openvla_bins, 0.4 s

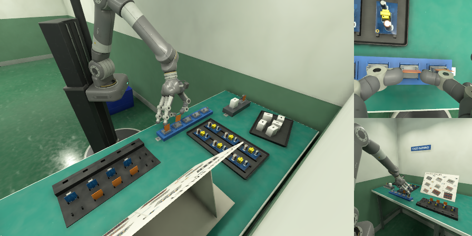R 5 -16 793, 18 95 24, -77 29 -57, 24, tips 0 -27 158, 30 100 174, 0 21 161, -30 101 174. Base. Camera 564, 0 -80 -61

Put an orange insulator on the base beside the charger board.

128 130 130 127 129 127 16 128 128 128 128 128 128 128 128 128 128 128 128 128 128 128
